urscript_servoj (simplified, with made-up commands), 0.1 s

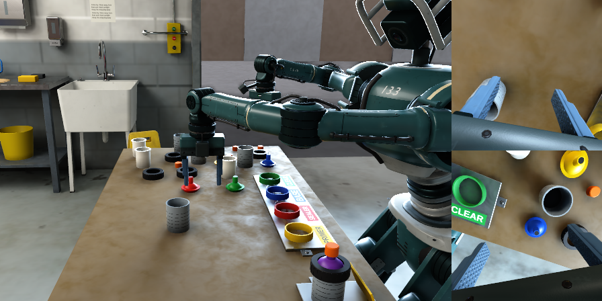R joints 100 92 -88 120 -83 101 -6, 324 -413 158, 0 1 -100, 58 -82 -1, 110. L joints 90 -4 -89 51 -90 91 -36, 544 -48 102, -1 0 -100, -100 2 1, 73. Torso joints 388. Base. Camera 568 960 490, -8 -95 -29, -100 8 1
right: servoj([1.7531, 1.6012, -1.5289, 2.1005, -1.4517, 1.7669, -0.1016])
right: rq_move(0)
left: servoj([1.5762, -0.0713, -1.5564, 0.8861, -1.5690, 1.5889, -0.6316])
left: rq_move(86)
set_torso([0.388])
set_base([0.000, 0.000, 0.0000])

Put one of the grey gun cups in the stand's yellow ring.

right: servoj([1.7529, 1.5984, -1.5293, 2.0995, -1.4519, 1.7671, -0.1009])
left: servoj([1.5755, -0.0717, -1.5565, 0.8829, -1.5689, 1.5886, -0.6341])
set_base([0.021, 0.020, 0.0001])
